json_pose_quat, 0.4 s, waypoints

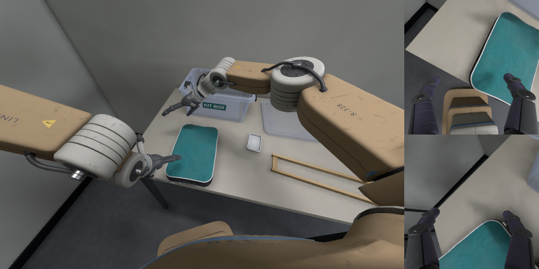R 616 -38 909, 31 60 -74, 38 -79 -48, 124, tips 0 -71 146, 0 70 147. L 376 63 888, 48 -14 -87, 4 -98 18, 124, tips 0 71 146, 0 -70 147. Base. Head -15 48. Camera 102 -21 1321, 65 -17 -74, -26 -97 0
{"right": {"position": [0.616, -0.038, 0.909], "rotation": [0.292, -0.923, -0.138, -0.209], "gripper": 0.124, "thumb": [0.000, -0.071, 0.146], "index": [0.000, 0.070, 0.147]}, "left": {"position": [0.376, 0.063, 0.888], "rotation": [0.084, 0.965, 0.044, 0.245], "gripper": 0.124, "thumb": [0.000, 0.071, 0.146], "index": [0.000, -0.070, 0.147]}, "base": [0.000, 0.000, 0.000], "head": [-0.260, 0.836]}

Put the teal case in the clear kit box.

{"left": {"position": [0.377, 0.063, 0.888], "rotation": [0.084, 0.965, 0.045, 0.245], "thumb": [0.000, 0.070, 0.146]}, "base": [-0.022, -0.108, 0.127]}
